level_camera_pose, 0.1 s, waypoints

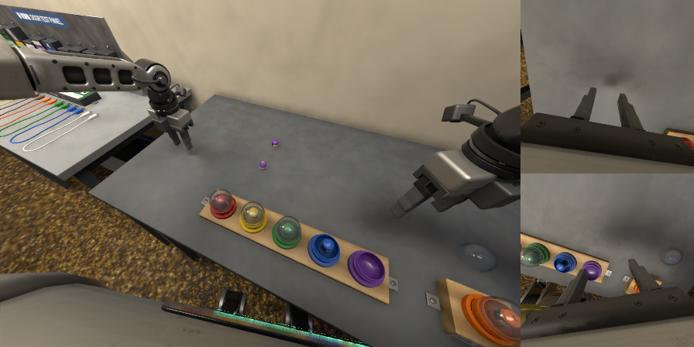R 283 275 148, -1 100 0, 99 1 14, 74. L -255 379 438, 0 100 0, 90 0 -43, 40. Base. Head 10 51. Camera 431, 0 77 63, 100 0 0
R571569287499600500599501514074 L436595360500600500590500457040 B500500500 E500500

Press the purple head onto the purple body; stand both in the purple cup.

R573568287499600500599501514074 E499500
